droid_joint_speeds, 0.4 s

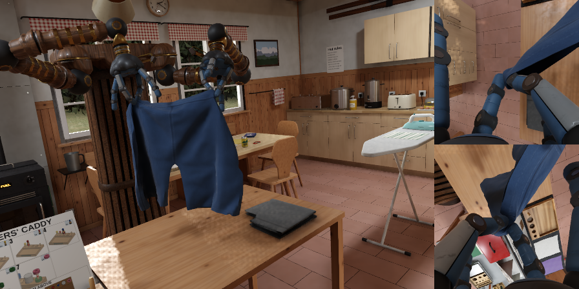R joints 49 102 -73 123 101 -92 137, 580 -137 1440, 16 6 -99, 49 -87 3, 0, tips 0 -9 178, 116 0 177, 3 11 177, -116 0 177. L joints 40 83 -66 99 79 -80 101, 810 91 1439, 40 -40 -82, -71 -71 0, 0, tips 0 6 180, 124 0 174, 8 -7 182, -115 0 177. Torso joints 570. Base. Camera 1796 -564 1481, -82 53 -20, 56 82 -10

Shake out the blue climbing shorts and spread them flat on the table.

[0.00, 0.00, 0.00, 0.00, 0.00, 0.00, 0.00, 1.00, 0.000, 0.000, 0.000, 0.000, 0.000, 0.000, 0.000, 0.000, 0.000, 0.000, 0.000, 0.000, 0.00, 0.00, 0.00, 0.00, 0.00, 0.00, 0.00, 1.00, 0.000, 0.000, 0.000, 0.000, 0.000, 0.000, 0.000, 0.000, 0.000, 0.000, 0.000, 0.000, 0.000, 0.000, 0.000, 0.000]
